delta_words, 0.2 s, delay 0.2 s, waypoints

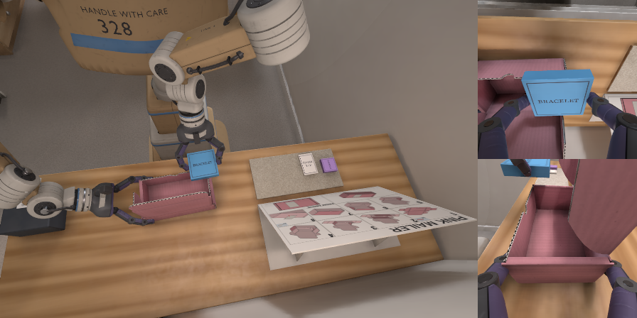R -216 713 159, 84 53 13, 17 -1 -99, 111, tips 0 -64 147, 0 64 148. L -59 637 249, 10 91 -39, 97 -1 23, 74, tips 0 47 146, 0 -44 147. Base. Camera 754, 7 92 38, 100 -7 0

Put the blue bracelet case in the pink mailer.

R left 2 down 2 tipaway 1 close 14t500520503i500466502 L left 70 down 20 near 60 ccw 4 close 15t500491500i500516499 B500500500
